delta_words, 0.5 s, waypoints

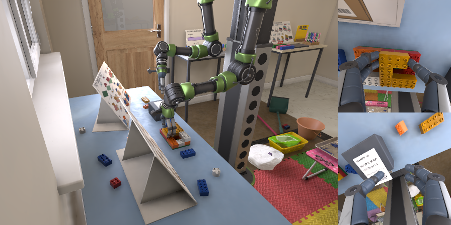R -39 522 1274, 0 100 0, -8 0 100, 46, tips 0 -32 145, 12 31 147, -12 30 146. L -5 611 953, -1 100 -2, -41 1 91, 57, tips 0 36 144, 12 -39 146, -12 -39 146. Base. Camera 660, 0 47 88, 100 -1 0

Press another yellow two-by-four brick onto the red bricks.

R left 25 down 10 cw 8 close 1t500500500i500500500 L down 2 tipaway 0 close 14t500494499i500505499m500505499 B499500500
